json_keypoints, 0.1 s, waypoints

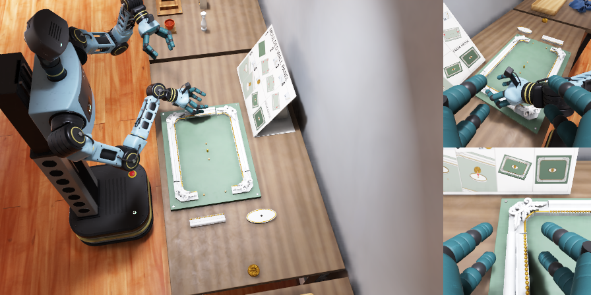R 561 59 106, 85 1 -53, 1 -100 0, 50, tips 19 -33 131, 19 33 131, -19 33 131, -19 -33 131. L 425 157 348, 42 -74 -53, -87 -50 0, 63, tips 19 40 131, 19 -39 131, -19 -39 131, -19 39 131. Base. Camera 454 -1023 1486, 9 52 -85, 99 -17 1
{"right": {"points": [459.0, 57.6, 169.6, 560.5, 93.9, 106.1, 561.2, 23.7, 106.1], "thumb": [18.6, -33.2, 131.3], "index": [18.6, 33.2, 131.1], "middle": [-18.6, 32.5, 130.9], "ring": [-18.6, -32.8, 131.2]}, "left": {"points": [374.6, 245.9, 411.2, 389.1, 136.7, 348.0, 461.2, 178.0, 347.7], "thumb": [18.6, 39.7, 130.9], "index": [18.6, -39.5, 131.0], "middle": [-18.6, -39.5, 130.8], "ring": [-18.6, 39.3, 131.3]}, "base": [0.0, 0.0, 0.000]}

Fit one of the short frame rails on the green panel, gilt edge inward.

{"right": {"points": [460.0, 57.6, 172.5, 561.5, 93.6, 109.0, 562.2, 23.9, 108.9], "thumb": [18.6, -33.0, 131.3], "index": [18.6, 32.8, 131.0], "middle": [-18.6, 34.0, 131.4], "ring": [-18.6, -32.9, 131.1]}, "left": {"points": [374.2, 244.7, 411.7, 390.4, 136.1, 348.2, 461.5, 178.1, 348.1], "thumb": [18.6, 39.5, 130.9], "index": [18.6, -39.7, 131.0], "middle": [-18.6, -39.6, 130.8], "ring": [-18.6, 40.1, 130.9]}, "base": [0.1, -0.2, 0.000]}
